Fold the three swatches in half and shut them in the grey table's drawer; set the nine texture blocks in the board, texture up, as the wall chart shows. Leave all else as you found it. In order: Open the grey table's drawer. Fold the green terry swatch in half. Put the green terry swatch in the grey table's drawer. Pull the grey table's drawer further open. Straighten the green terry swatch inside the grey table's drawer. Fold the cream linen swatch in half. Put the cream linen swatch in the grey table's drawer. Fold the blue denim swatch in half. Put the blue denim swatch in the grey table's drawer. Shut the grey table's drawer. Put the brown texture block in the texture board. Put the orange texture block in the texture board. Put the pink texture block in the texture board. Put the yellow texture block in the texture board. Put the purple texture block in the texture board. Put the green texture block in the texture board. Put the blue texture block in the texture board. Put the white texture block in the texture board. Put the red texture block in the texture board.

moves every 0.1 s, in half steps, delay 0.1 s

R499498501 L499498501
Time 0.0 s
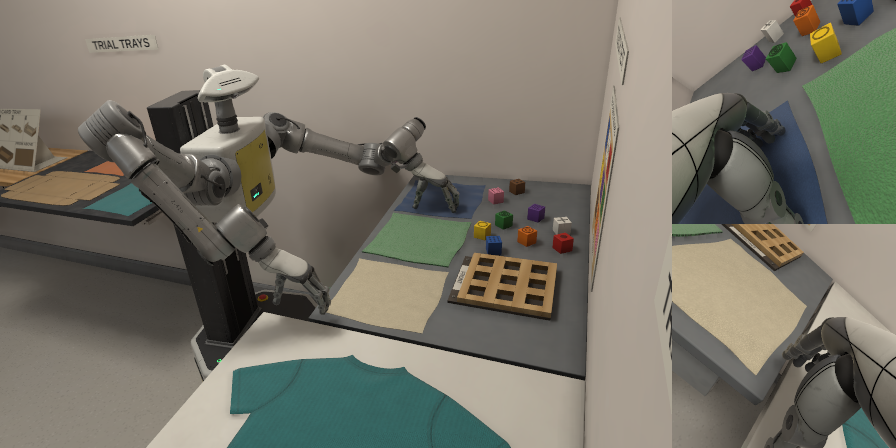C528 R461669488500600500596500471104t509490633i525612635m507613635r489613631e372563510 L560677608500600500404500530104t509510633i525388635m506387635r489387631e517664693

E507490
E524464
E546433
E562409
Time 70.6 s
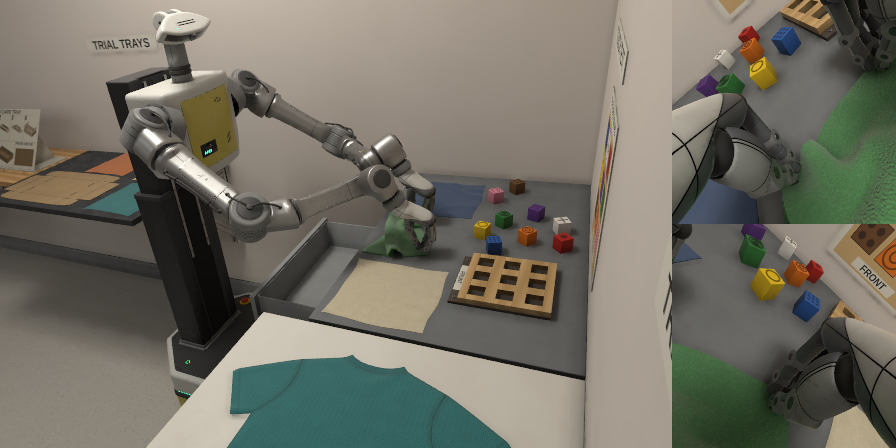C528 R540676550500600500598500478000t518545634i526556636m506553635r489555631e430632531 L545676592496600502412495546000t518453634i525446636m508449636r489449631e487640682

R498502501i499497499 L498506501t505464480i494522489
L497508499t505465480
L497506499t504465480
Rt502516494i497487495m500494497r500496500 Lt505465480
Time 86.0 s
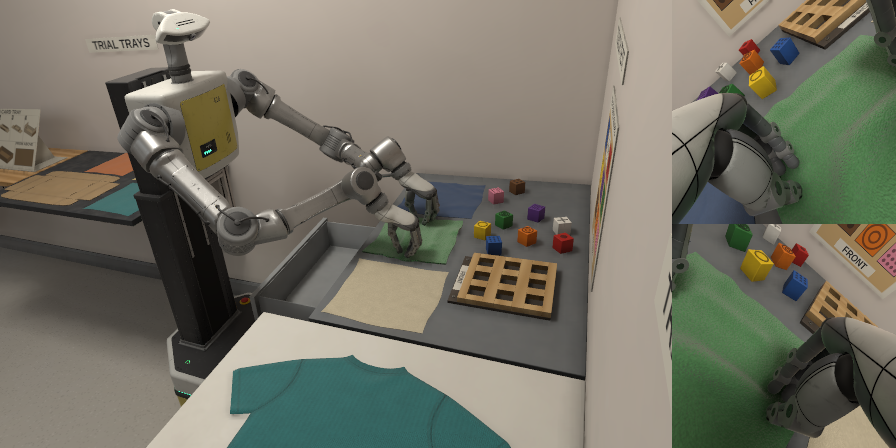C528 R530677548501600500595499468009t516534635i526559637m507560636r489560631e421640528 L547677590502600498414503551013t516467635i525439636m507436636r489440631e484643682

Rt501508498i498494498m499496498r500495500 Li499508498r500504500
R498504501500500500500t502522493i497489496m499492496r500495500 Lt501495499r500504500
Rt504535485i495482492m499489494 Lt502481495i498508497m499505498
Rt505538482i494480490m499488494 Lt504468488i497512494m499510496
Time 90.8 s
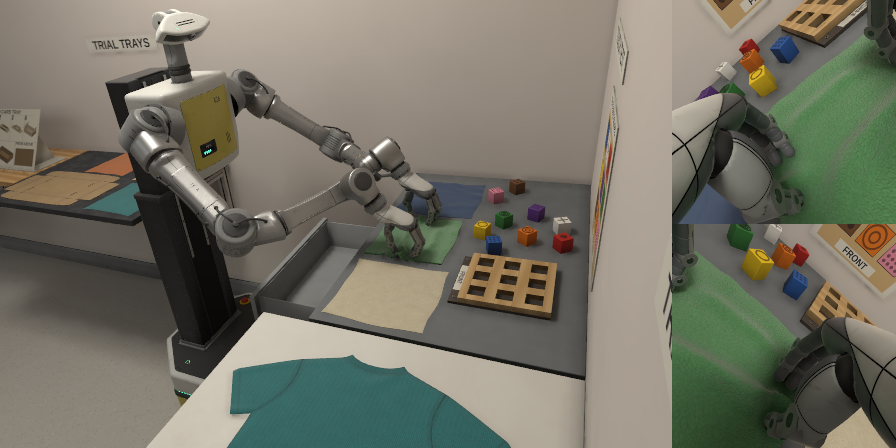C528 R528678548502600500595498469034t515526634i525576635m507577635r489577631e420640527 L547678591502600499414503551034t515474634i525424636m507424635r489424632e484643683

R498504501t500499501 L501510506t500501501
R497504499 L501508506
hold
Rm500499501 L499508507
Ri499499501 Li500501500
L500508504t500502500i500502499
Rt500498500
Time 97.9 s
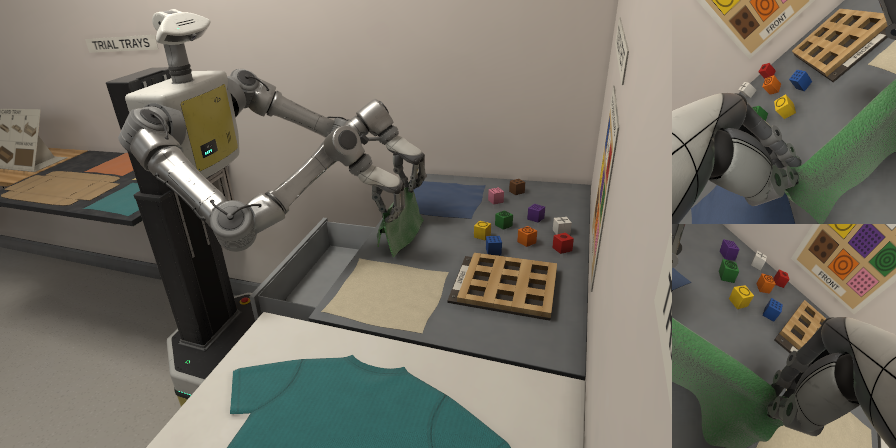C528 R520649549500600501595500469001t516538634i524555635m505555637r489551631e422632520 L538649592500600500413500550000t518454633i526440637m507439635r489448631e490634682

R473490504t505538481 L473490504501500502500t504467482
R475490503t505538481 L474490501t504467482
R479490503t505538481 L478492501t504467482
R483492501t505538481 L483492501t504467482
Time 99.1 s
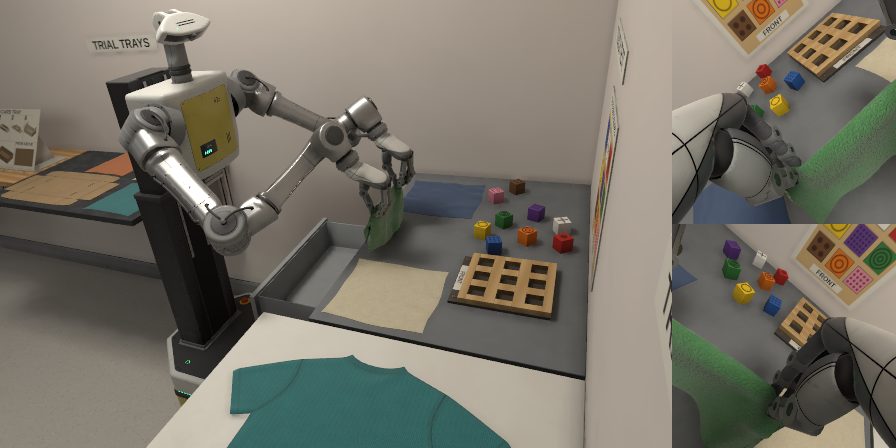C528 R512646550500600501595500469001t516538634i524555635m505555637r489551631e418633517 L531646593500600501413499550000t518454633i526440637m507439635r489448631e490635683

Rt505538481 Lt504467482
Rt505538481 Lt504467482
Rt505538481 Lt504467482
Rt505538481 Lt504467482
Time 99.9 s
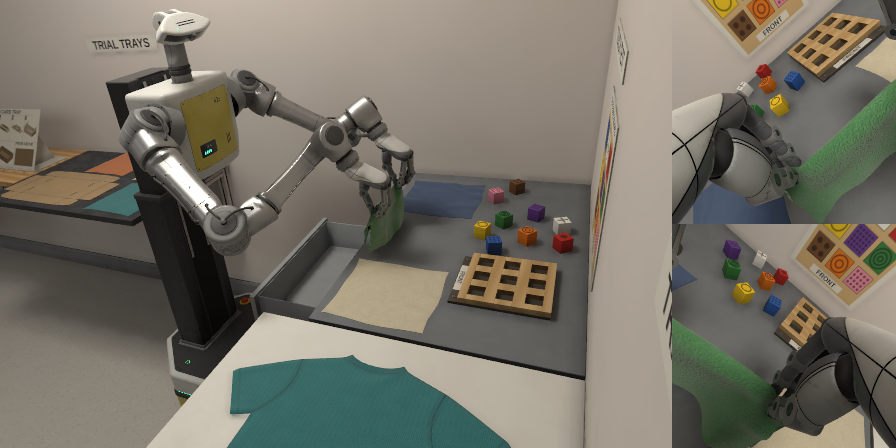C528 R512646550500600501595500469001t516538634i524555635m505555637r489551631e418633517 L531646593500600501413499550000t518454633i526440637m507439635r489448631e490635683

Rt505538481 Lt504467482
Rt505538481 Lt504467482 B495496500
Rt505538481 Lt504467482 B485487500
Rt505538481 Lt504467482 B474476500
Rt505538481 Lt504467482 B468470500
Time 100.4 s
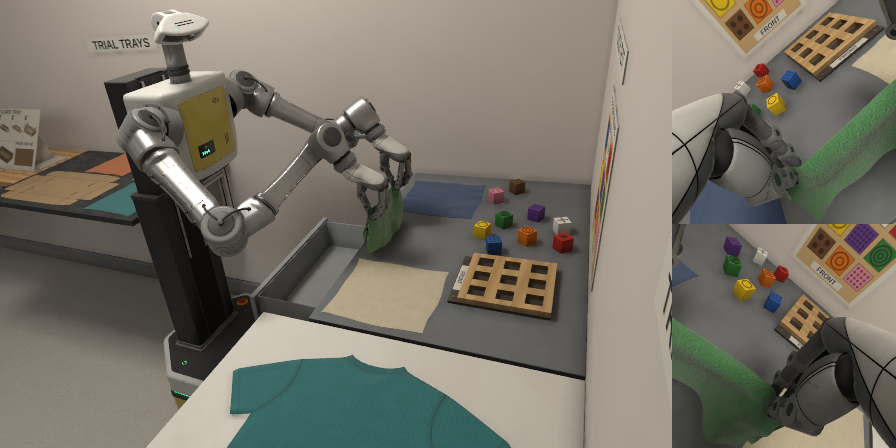C528 R509647549499600501595501469001t516538634i524555635m505555637r489551631e415633517 L527647592499600500413499550000t518454633i526440637m507439635r489448631e487635682

Rt505538481 Lt504467482 B468470499
Rt505538481 Lt504467482 B475476499
Rt505538481 Lt504467482 B486487500
Rt505538481 Lt504467482
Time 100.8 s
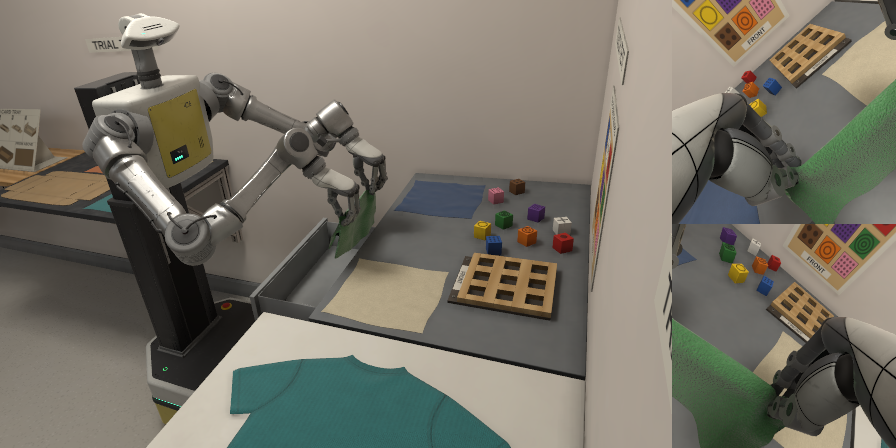C528 R491645542501600501595500468001t516538634i524555635m505555637r489551631e399633511 L509645585500600501413500550000t518454633i526440637m507439635r489448631e471635676

Rt505538481 Lt504467482
R502498504t505538481 Lt504467482
Rt505538481 Lt504467482
Rt505538481 Lt504467482
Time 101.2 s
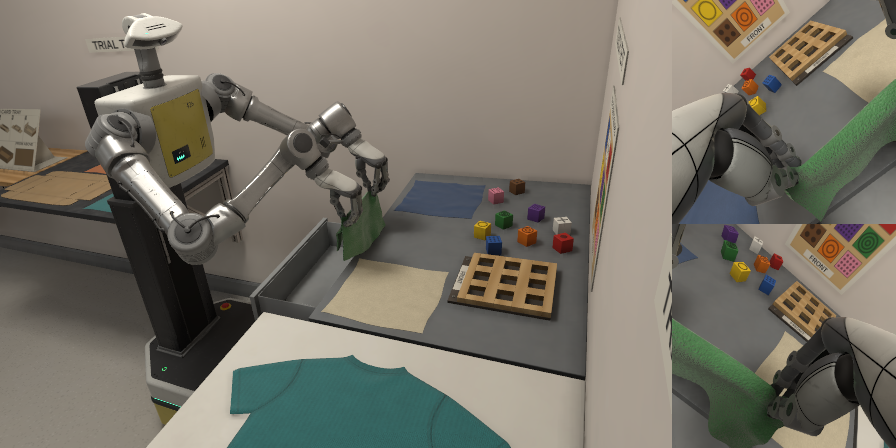C528 R493646543500600501595501469001t516538634i524555635m505555637r489551631e398633511 L511647586499600501413499550000t518454633i526440637m507439635r489448631e470635676

Rt505538481 Lt504467482
Rt505538481 Lt504467482
Rt505538481 Lt504467482
Rt505538481 Lt504467482
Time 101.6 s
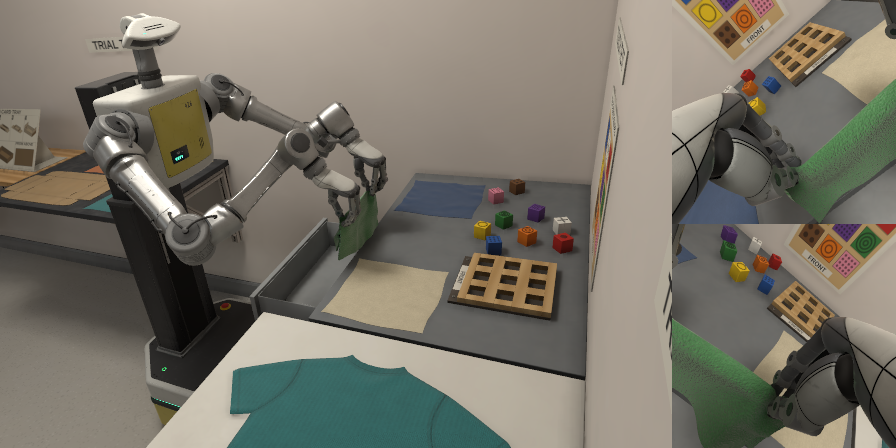C528 R492646543500600501595500469001t516538634i524555635m505555637r489551631e398633511 L510646586500600501413499550000t518454633i526440637m507439635r489448631e469635676

Rt505538481 Lt504467482
Rt505538481 Lt504467482
Rt505538481 Lt504467482
Rt505538481 Lt504467482
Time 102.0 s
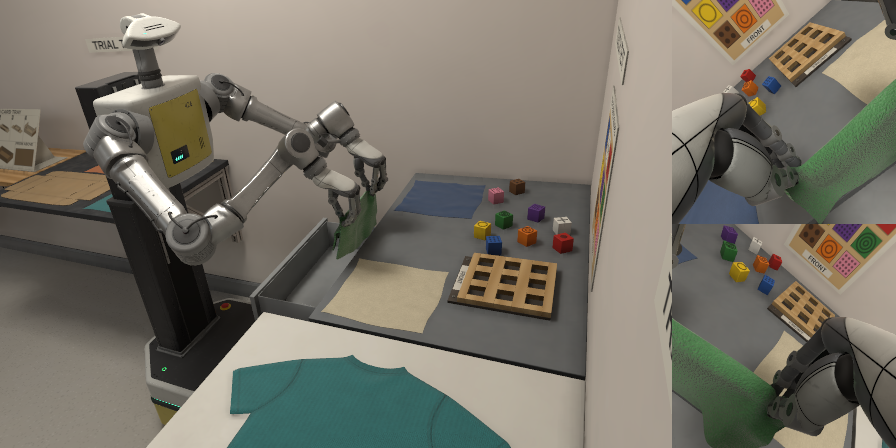C528 R492646543500600501595500469001t516538634i524555635m505555637r489551631e398633511 L510646586500600501413499550000t518454633i526440637m507439635r489448631e469635676

R495500502t505538481 L495500502t504467482
R487500506t505538481 L487500506t504467482
R479500507t505538481 L480500509t504467482
R472502511t505538481 L472500511t504467482
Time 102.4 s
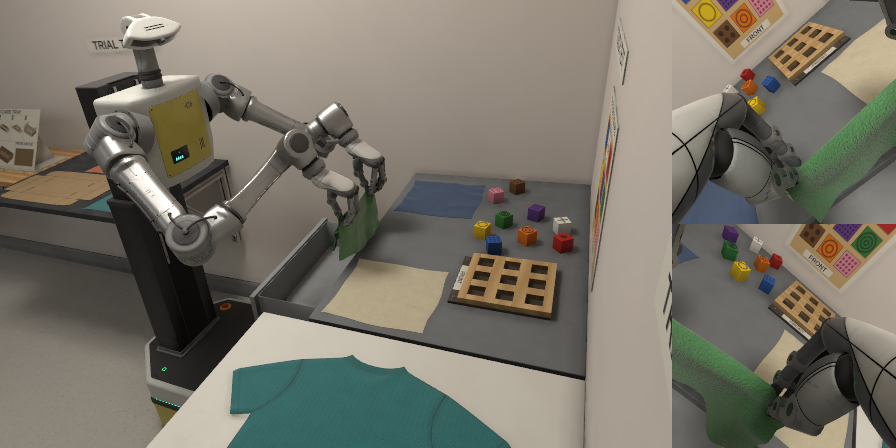C528 R490646543500600501595500469001t516538634i524555635m505555637r489551631e397634510 L509646587500600501413499550000t518454633i526440637m507439635r489448631e469635676

R466502513t505538481 L465504514t504467482
R461504516t505538481 L461506516500502500500t504467482
R457508517498500501500t505538481 L459506516t504467482
R458510519t505538481 L457510517t504467482
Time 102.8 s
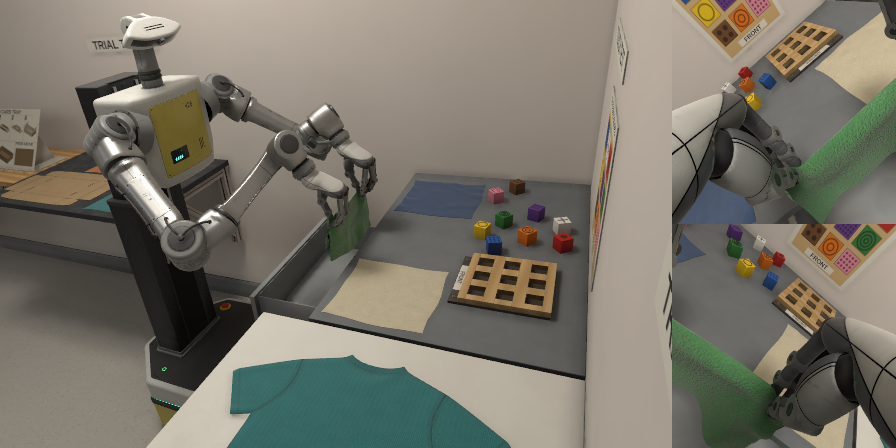C528 R483647546500600501595500469001t516538634i524555635m505555637r489551631e394637510 L502648589500600500414500551000t518454633i526440637m507439635r489448631e467638679

R460514518t505538481 L459514516500500500500t504467482
R464518517t505538481 L464518517t504467482
R464522517t505538481 L465520516t504467482
R465524516t505538481 L464524517t504467482
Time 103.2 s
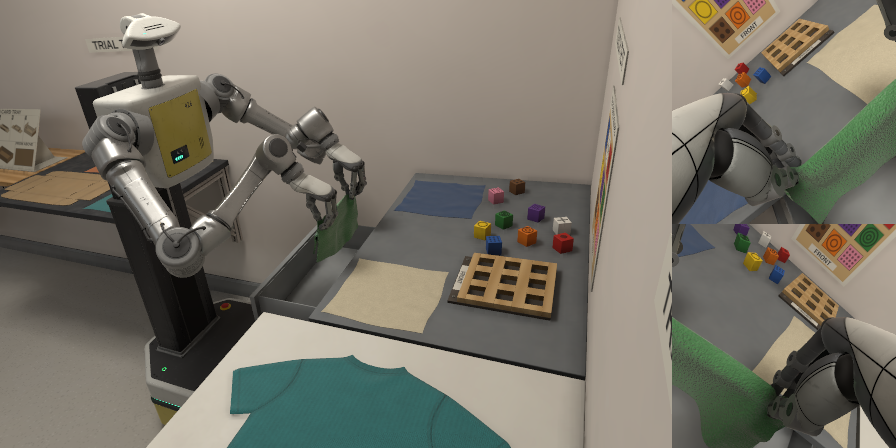C528 R475651549500600500595500469001t516538634i524555635m505555637r489551631e389641510 L494651593500600500414500551000t518454633i526440637m507439635r489448631e464642682

R465526516t505538481 L465526516t504467482
R465526516t505538481 L465526516t504467482
R465526516t505538481 L465526516t504467482
R465526516t505538481 L465526516t504467482
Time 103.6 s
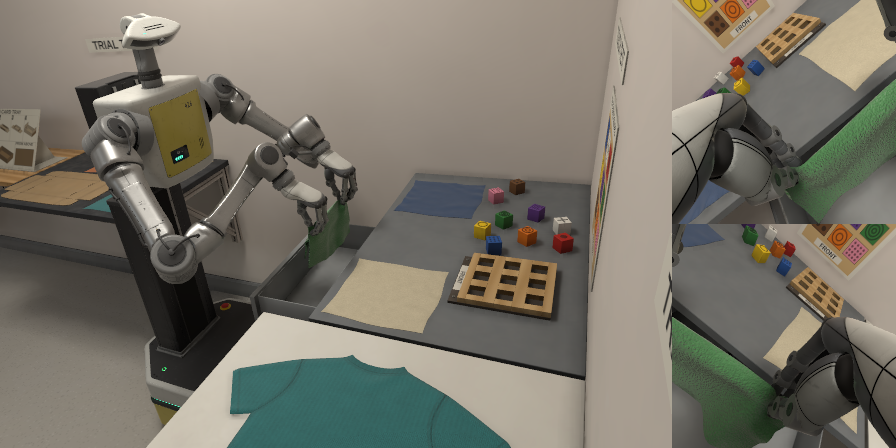C528 R468657553500600500595500469001t516538634i524555635m505555637r489551631e384646511 L487657596500600500414500551000t518454633i526440637m507439635r489448631e459647686

R465528516t505538481e473516499 L467526515t504467482
R467528515t505538481 L467528515t504467482
R469528514t505538481 L467530515t504467482
R469530514t505538481 L469530514t504467482e481516522
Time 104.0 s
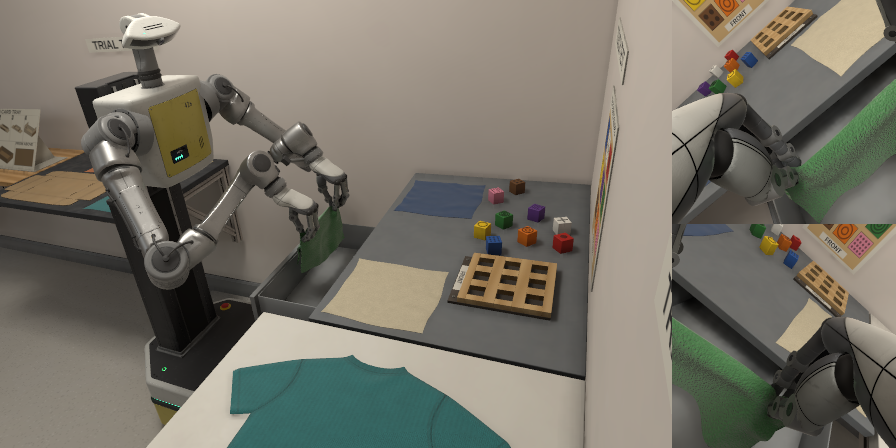C528 R462663556500600500595500469001t516538634i524555635m505555637r489551631e378650511 L480663599500600500414500551000t518454633i526440637m507439635r489448631e455652690

R471532513t505538481 L471532513t504467482e481514522
R473534512t505538481 L473532512t504467482e479516521
R474534510t505538481 L475534512t504467482e476516520
R474536510t505538481 L476536511t504467482e476516520
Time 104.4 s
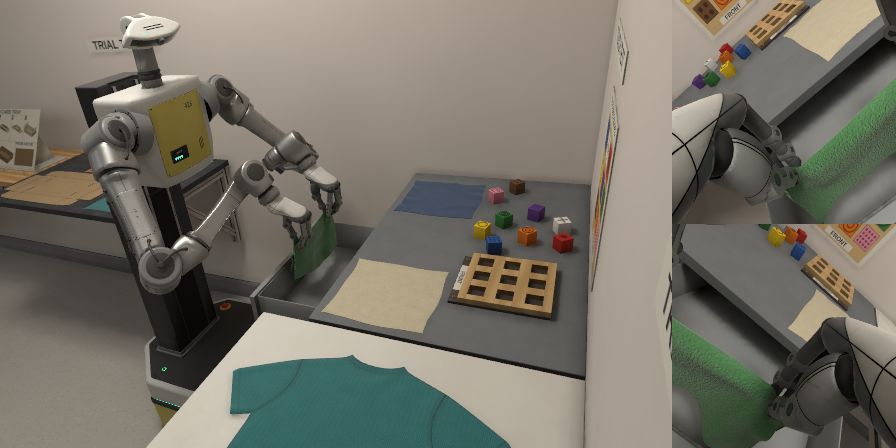C528 R455671559500600500595500469001t516538634i524555635m505555637r489551631e371655512 L474671602500600500414500551000t518454633i526440637m507439635r489448631e449656696

R478534510t505538481 L480536509t504467482e477516517
R482534508t505538481 L482534508t504467482e481514515
R489528505t505538481 L487528506t504467482
R493526503t505538481 L493526503t504467482
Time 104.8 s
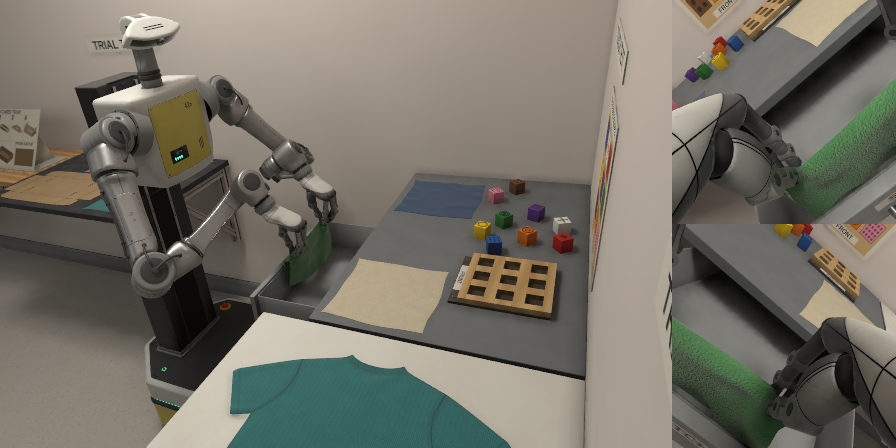C528 R452678560500600500595500468001t516538634i524555635m505555637r489551631e365658513 L470678604500600501414500551000t518454633i526440637m507439635r489448631e444659699

R496520502t505538481 L496520502t504467482
R498514501t505538481 L498514501t504467482
R498508501t505538481 L498508501t504467482
Rt505538481 Lt504467482
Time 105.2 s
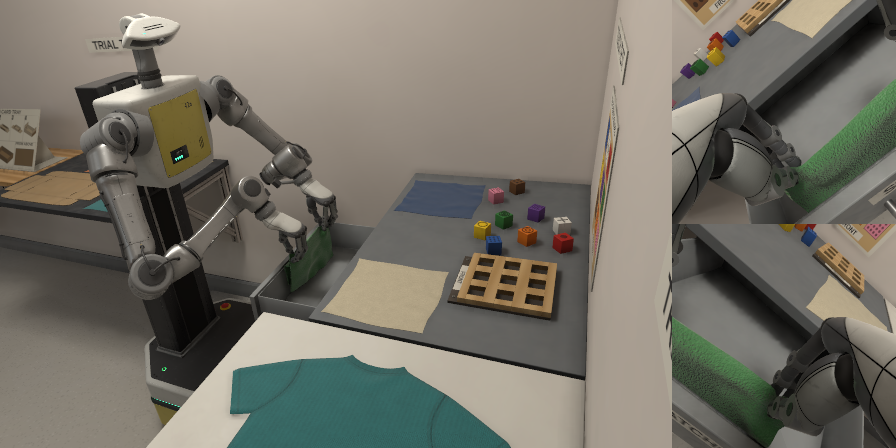C528 R452682560500600500595500469001t516538634i524555635m505555637r489551631e364659514 L470682604500600501414500551000t518454633i526440637m507439635r489448631e443660700

R498500501t505538481 Lt504467482
Rt505538481 Lt504467482
Rt505538481 Lt504467482
Rt505538481 Lt504467482
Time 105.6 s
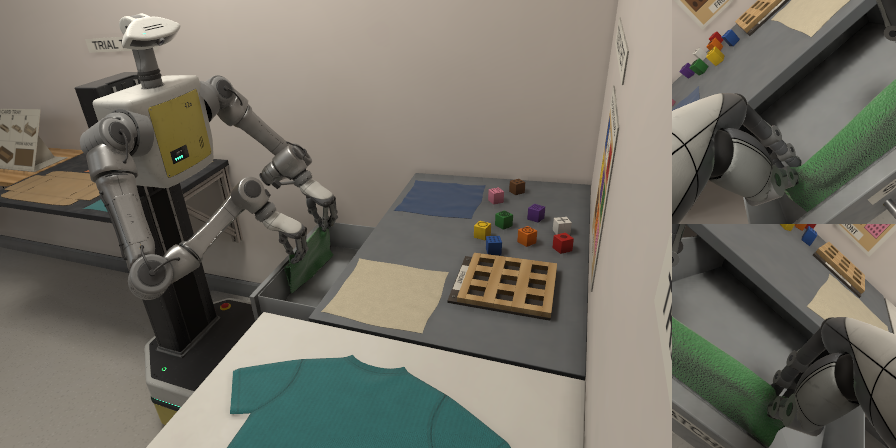C528 R451682560500600500595500469001t516538634i524555635m505555637r489551631e364659514 L470682604500600500414500551000t518454633i526440637m507439635r489448631e443660700

Rt505538481 Lt504467482
Rt505538481 Lt504467482
Rt505538481 Lt504467482
Rt505538481 Lt504467482
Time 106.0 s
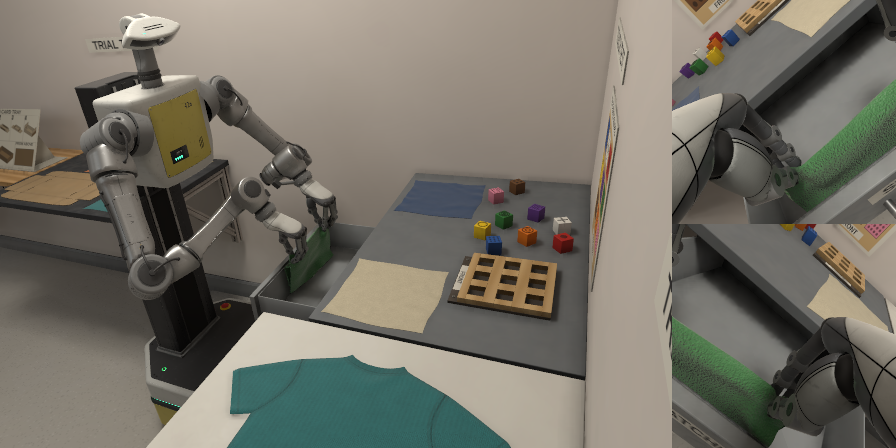C528 R451682560500600500595500469001t516538634i524555635m505555637r489551631e364659514 L470682604500600500414500551000t518454633i526440637m507439635r489448631e443660700

Rt505538481 Lt504467482
Rt505538481 Lt504467482
Rt505538481 Lt504467482
Rt505538481 Lt504467482
Rt505538481 Lt504467482
Rt505538481 Lt504467482
R500500500t505538481 L500500500t504467482
R500504500t505538481 L502504499t504467482
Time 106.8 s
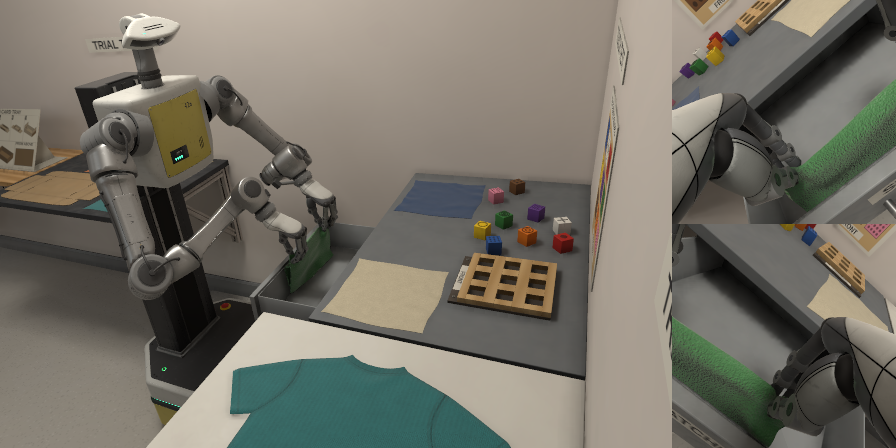C528 R452682560500600500595500469001t516538634i524555635m505555637r489551631e364659514 L470682604500600500414500551000t518454633i526440637m507439635r489448631e443660700

R504508498499502498500t505538481 L505508498t504467482
R507510497t505538481 L507510497497500499500t504467482
R511512495t505538481 L511512495t504467482
R514512492499500498500t505538481 L515512493t504467482
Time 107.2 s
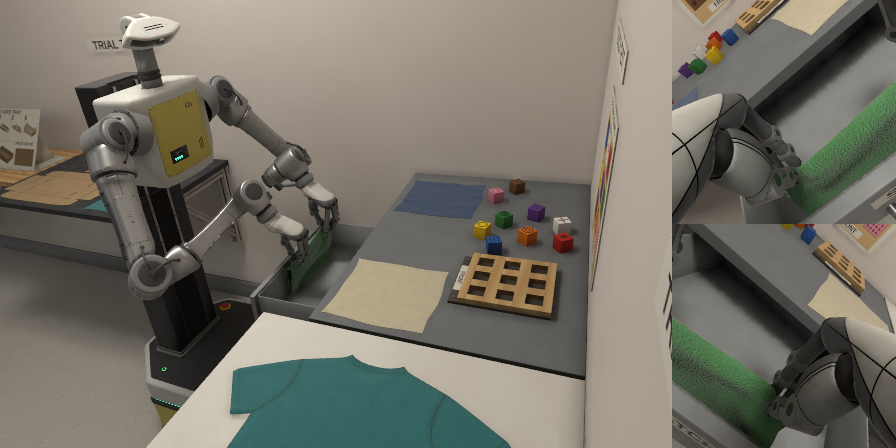C528 R453684560500600500595499468001t516538634i524555635m505555637r489551631e363660514 L471684603500600499414500551000t518454633i526440637m507439635r489448631e442660700

R517510490t505538481 L518512492499500498500t504467482
R519510489501500497500t505538481 L520510491t504467482
R518510492501500497500t505538481 L520510491498500496500t504467482
R518510492498500496500t505538481e506494495 L519510489t504467482
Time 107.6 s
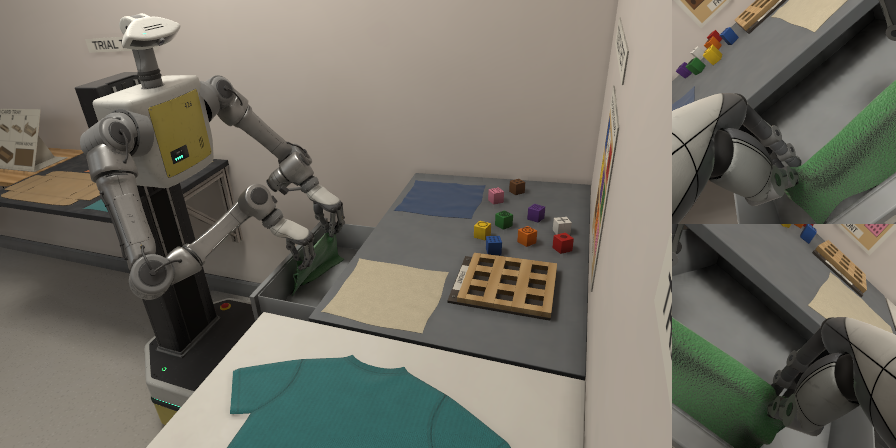C528 R457687558502600500595498468001t516538634i524555636m505555637r489551631e364660514 L476686601501600499414501551000t518454633i526440637m507439635r489448631e443660699

R520510491t505538481 L518510492t504467482
R519510489t505538481 L518510492499500498500t504467482m499510495
R518510492500500496500t505538481 L518512492498500496500t504467482
R516512493t505538481 L518512492t504467482
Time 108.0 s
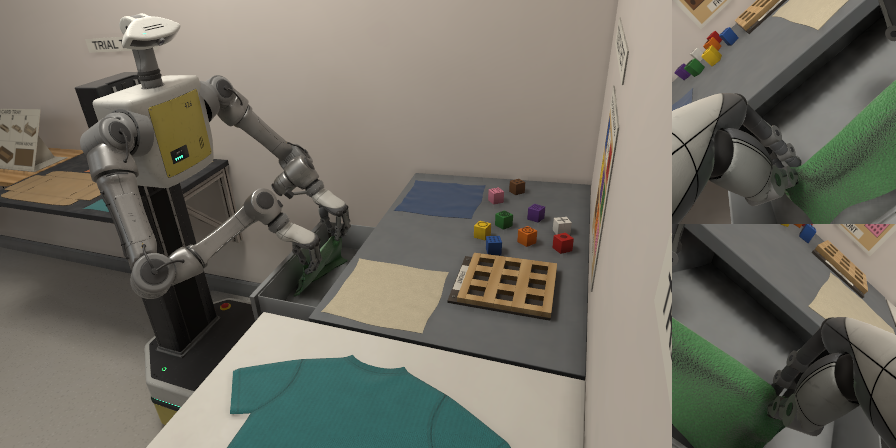C528 R461689556503600499595497468001t516538634i524555636m505555637r489551631e365659514 L480689599502600499414503551000t518454633i526440637m506439635r489448631e443660698

R516514493t505538481 L516514493498500496500t504467482
R516516493499500498500t505538481 L516514493t504467482
R516516493498500496500t505538481 L516516493497500497500t504467482
R516516493498500496500t505538481 L516516493t504467482e505496498
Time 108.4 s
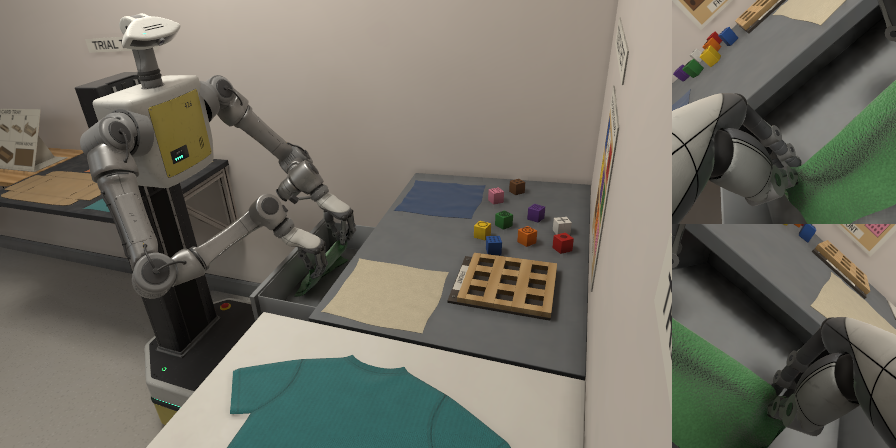C528 R466693554505600498595495468001t516538634i525555636m505555637r489551631e366659514 L484693597504600497414505551000t518454633i526440637m506439635r489448631e443660697

R515516493498500496500t505538481 L516516493498500496500t504467482
R515516493t505538481 L516516493t504467482
R514516492t505538481 L515518493499500498500t504467482
R516514493500500496500t505538481 L515516493498500496500t504467482
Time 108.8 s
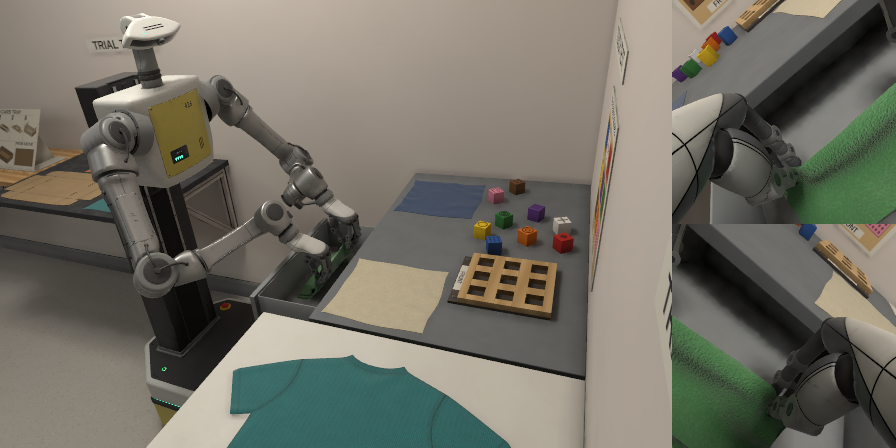C528 R469696552506600498595493468001t516538634i525555636m505555637r489551631e367659515 L488696595506600497414507551000t518454633i526440637m506439635r489448631e444660696

R516516493t505538481 L516516493t504467482
R516516493498500496500t505538481 L516516493497500497500t504467482
R515516493t505538481 L515516493t504467482
R515518493498500496500t505538481 L515516493t504467482
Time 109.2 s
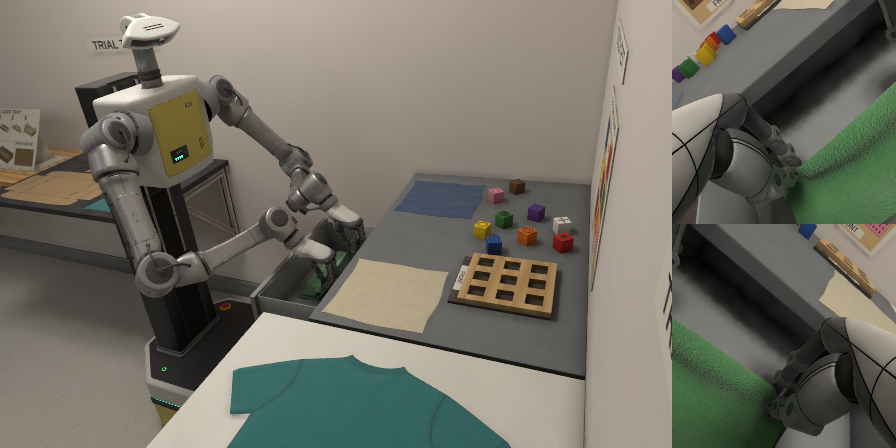C528 R473700551508600497594491468001t516538634i525555636m505555637r489551631e367660516 L492700594508600495414509551000t518454633i526440637m506439635r489448631e444660695

R515516493t505538481 L515516493498500496500t504467482
R512514492t505538481e506498499 L513514494t504467482
R508512494500500496500t505538481e504498500 L507514497498500496500t504467482
R505512498t505538481 L505512498t504467482
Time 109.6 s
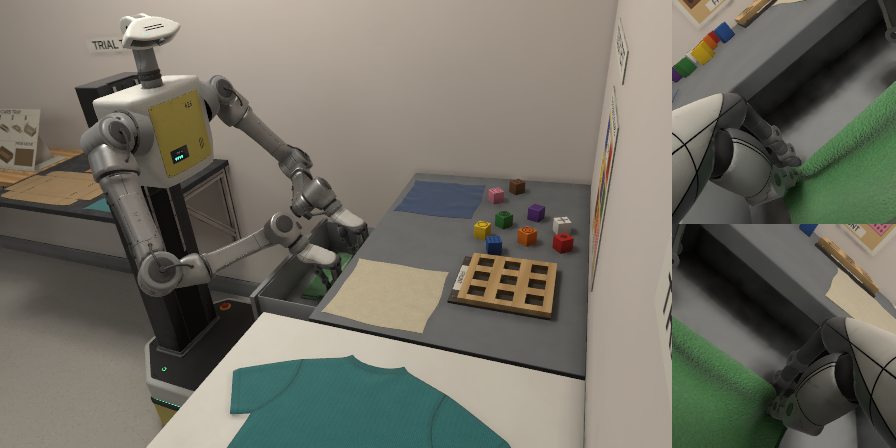C528 R476704549510599497594490469001t516538634i525555636m505555637r489551631e369660517 L495704592509599494414511551000t518454633i526440637m506439635r489448631e443661693

R504510498t505538481 L504510498499500498500t504467482
R502506499499502498500t505538481 L502506499499500498500t504467482
Rt505538481 L500504500t504467482
R498500501499500498500t505538481 L500500500499500498500t504467482
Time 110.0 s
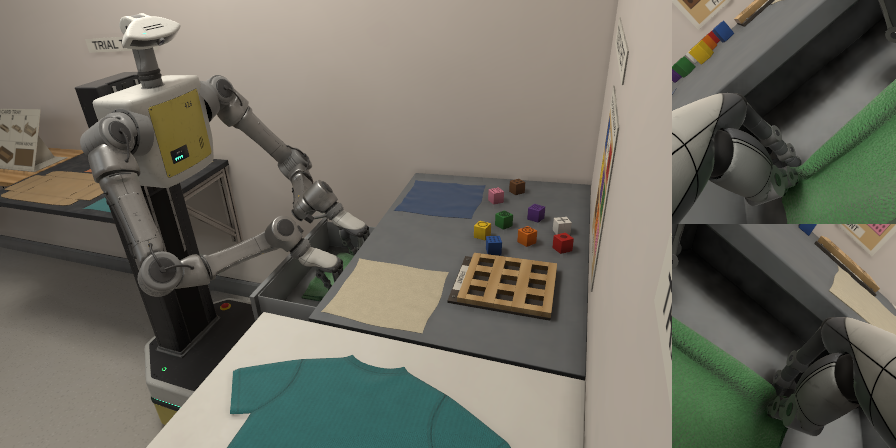C528 R477706549512599496594488468001t516538634i525555636m505555637r489551631e368660518 L496706592510599494415512551000t518454633i526440637m506439635r489448631e443662693

Rt505538481 Lt504467482
Rt505538481 Lt504467482
Rt505538481 Lt504467482
R500500500t504534484i496482491m500488492r500502500 Lt503471486i494524490m500508496r500498500
Rt501516493i499497497m501502497r500512501 L500500500t500490495i497507497m500499499r500491500
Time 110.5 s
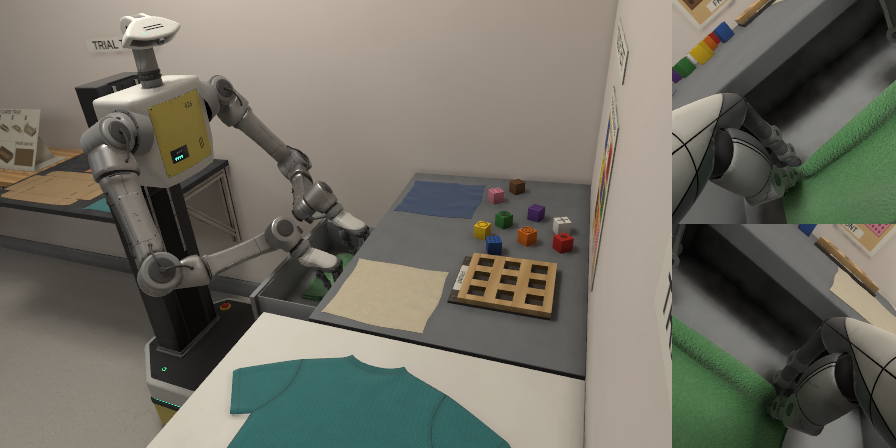C528 R477706549512599496594487468001t516538634i525555636m504555637r489552631e368660518 L496706592511599493415513551000t518454633i526440637m506439635r489447631e442662693

R502500499t499495499i500514500m502515499r500517501 Lt497512500i499491498m500488500r500478502
Rt498486501i500519500m503518500r500518501 L502500499t497520501i499485499m500486500r500484500
R502498499t497483502i499518500m502516499r500509499 L502500499t496523502i499482499m500487501
R500498500t498490501i500510500r500509499 Lt498512501i499491499m500495500r500494499
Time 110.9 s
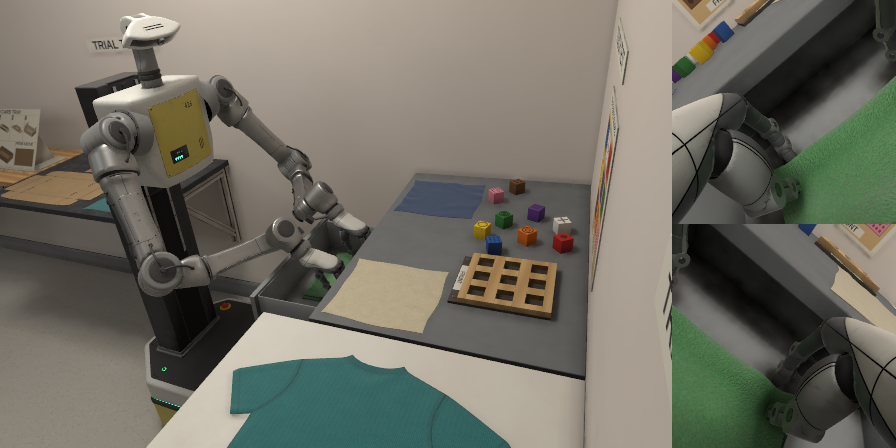C528 R478707548512599496594487468025t515530634i525571636m506571636r489570632e368660518 L496707591511599493415513551025t515468633i525428636m506427635r489429632e442662692

R500500500t500497500i500502500m500503500 Lt499503500m500499500
Rr500504500 Lt500499500i500502500
Rt500501500
hold
hold
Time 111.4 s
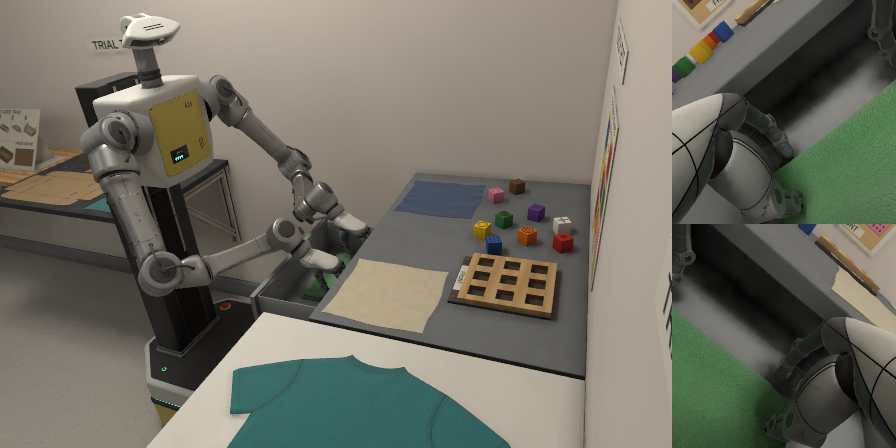C528 R478707548512599496594487468035t514525634i525576636m506576636r489576631e369660518 L496707591511599493415513551035t514475634i524424635m506424635r489424631e442662692

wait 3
R498490501 L498490501
R496480502499500498500 L498482501499500498500
R495470502498500496500 L496470502498500496500
R495464502498500495500 L495464502498500495500
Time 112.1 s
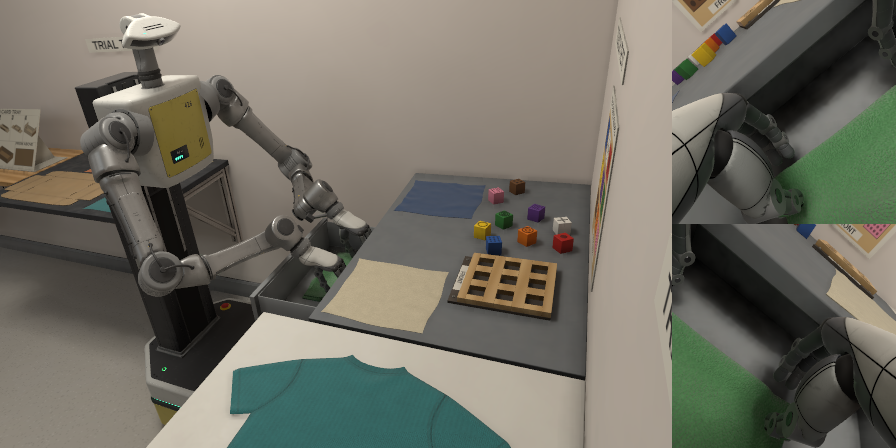C528 R478704548513599496594486468035t514525634i525576636m506576636r489576631e368660518 L496704591512599493415513550035t514475634i524424635m506424635r489424631e443661693

R493456503498500495500 L495458502498500495500e510492507
R492450502498500495500 L493452503498500495500e512490508
R494444501m500503500 L493446503e515488504
R493446503 L493446503m500497500e516486501
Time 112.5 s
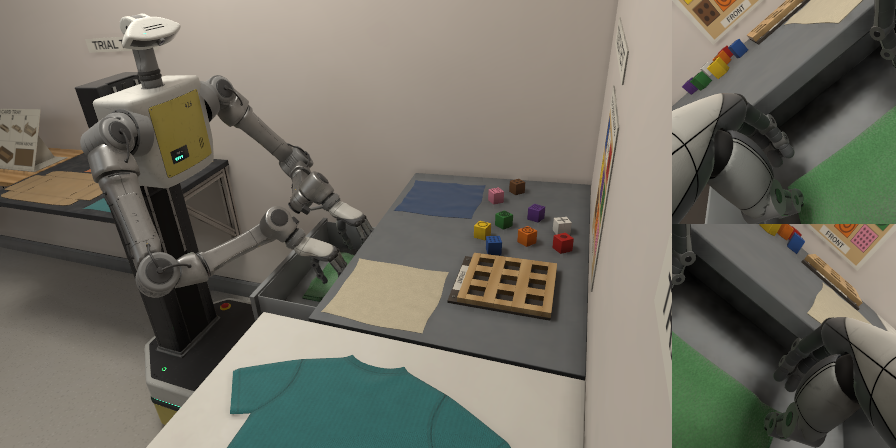C528 R476695549517598494593482468034t514525634i525576636m506574635r489576631e367660516 L495695592515598491415518550034t514475634i524424635m506425635r489424631e444660694

R491448504501500502500m500502500 L491450504501500502500m500499500
R489450505502498504500e517480484 L488448503502500504500
R489450505502498505500m500499500 L489448505502500505500
R491448504501500506500m500499500 L491450504503500507500
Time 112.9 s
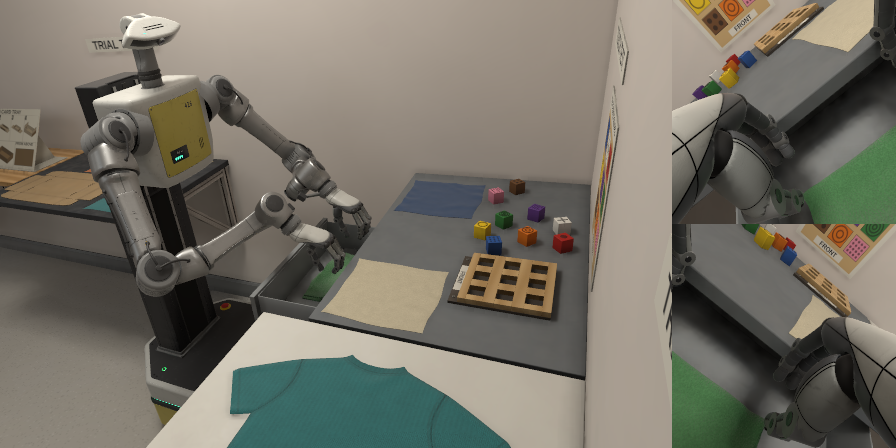C528 R475685550515599495594484469035t514525634i525576636m506577635r489576631e369657513 L493685593514599492415516550035t514475634i524424635m506424635r489424631e447658695

R494448505502500508500 L495450502505500506500
R497448503502500510500 L498448501506500508500
R502452499503500512500 L502452499507500510500
R504456498505500511500 L503456497507500510500
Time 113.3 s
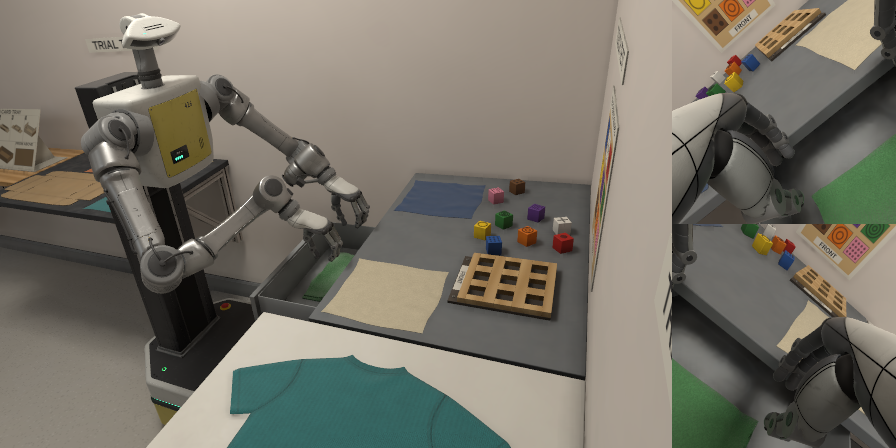C528 R473675550509599497594490469035t514525634i525576636m506576635r489576631e374653511 L493675593508600495414510551035t514475634i524424635m506424635r489424631e452654693

R504464498504500509500 L503462497506500508500e529474482
R502468499502500508500 L502468499503500507500
R502476499501500506500 L503476501502500505500
R500482500 L500482500
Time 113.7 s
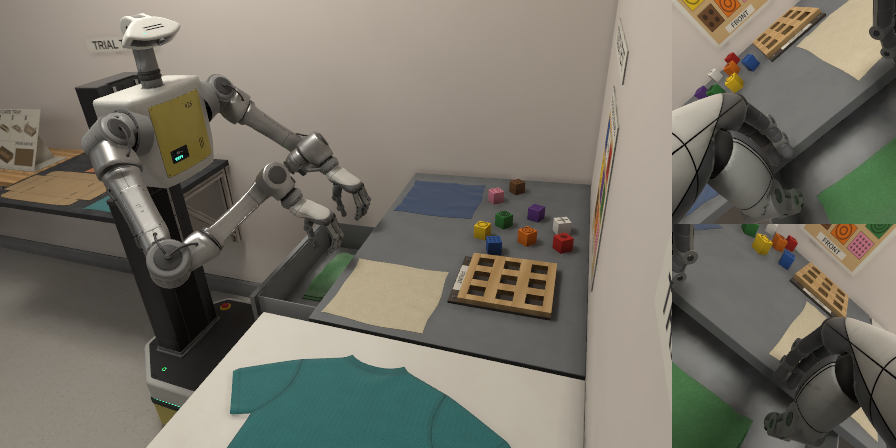C528 R474667550502600499595498468035t514525634i525576636m506576635r489576631e381648510 L493667593502600498414502551035t514475634i524424635m506424635r489424631e458649689

R500490500501500502500
hold
hold
hold
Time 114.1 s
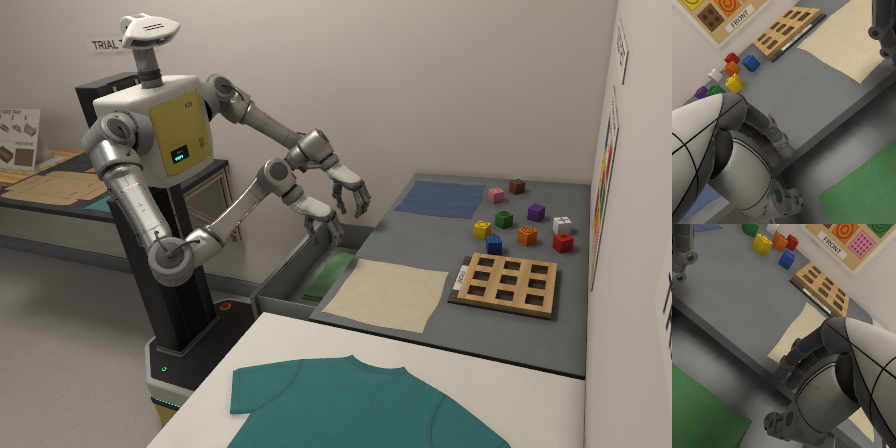C528 R474666550501600500595499468035t514525634i525576636m506576635r489576631e382648510 L494666593501600499414502551035t514475634i524424635m506424635r489424631e458648689

hold
hold
hold
L498500501
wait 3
R489500505500502500500e498498496
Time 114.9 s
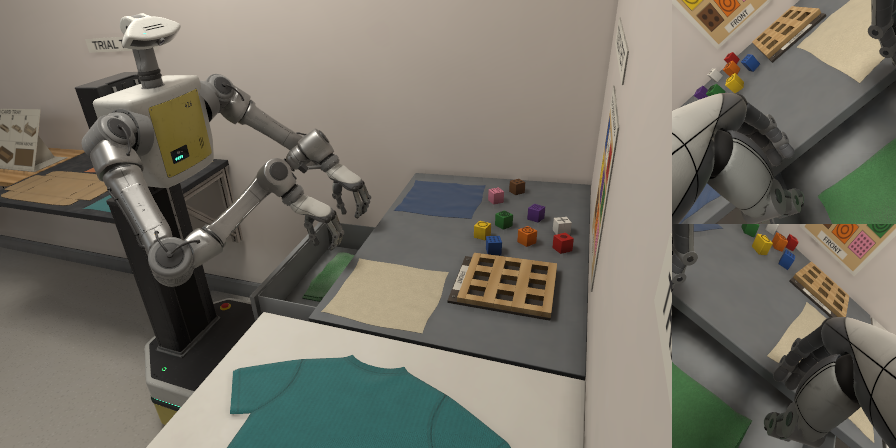C528 R474666550501600500595498468035t514525634i525576636m506576635r489576631e382648510 L493667593501600499414502551035t514475634i524424635m506424635r489424631e458648689

R480500509
R469502514499502498500
R463504519499504498500
R456506524499506498500
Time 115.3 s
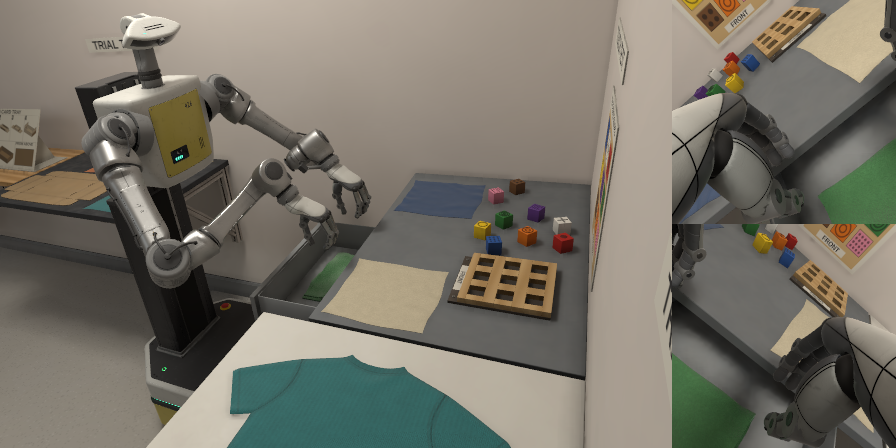C528 R470667552502600499594498467035t514525634i525576636m506576635r489576631e380648510 L494667593501600499414502551035t514475634i524424635m506424635r489424631e458648689

R453506526498506496500
R449508528
R449508528499504498500
R450514525499506498500
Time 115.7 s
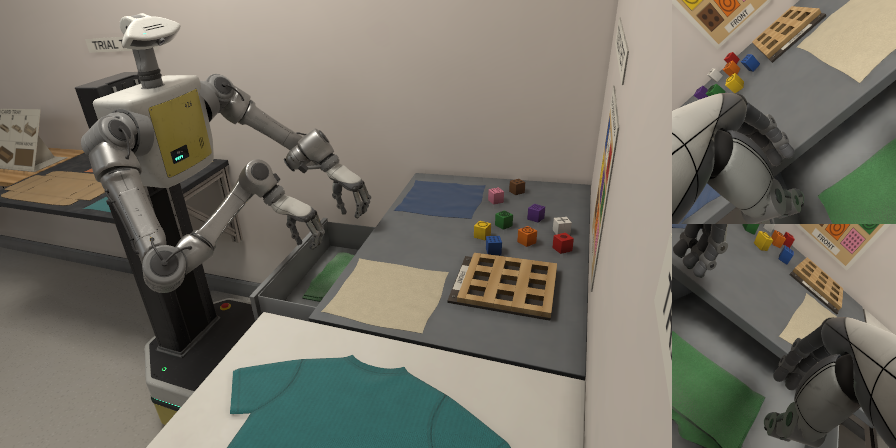C528 R459669558505600498593495463035t514525634i525576636m506576635r489576631e373655513 L493667593501600499414502551035t514475634i524424635m506424635r489424631e458648689

R453520526499504498500e474520510
R454522525498502496500e473518508
R454524525498502496500e469520510
R454526525498504496500e468522512
